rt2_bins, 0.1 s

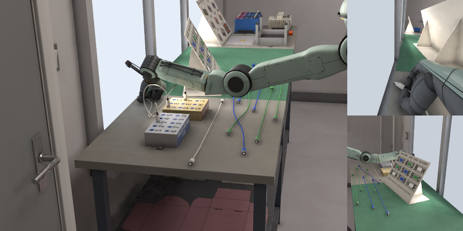R 881 -270 -4, 46 -14 -88, -29 -96 0, 0, tips 23 42 126, 25 69 128, 8 52 84, -13 48 75. Base. Camera 274 1637 673, 23 -91 -35, -97 -23 -4

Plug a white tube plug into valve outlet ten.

0 128 128 128 128 128 128 255 128 132 127 128 125 127 128 128 127 128 128 126 128 128 128
